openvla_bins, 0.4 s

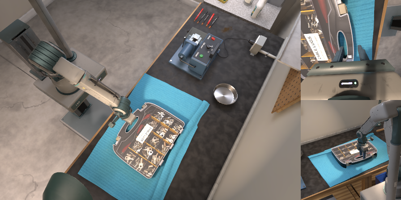R -133 117 1081, -1 41 91, -83 -51 22, 44. Camera 1124, 1 -41 -91

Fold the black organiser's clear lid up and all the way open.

130 130 136 128 128 129 95
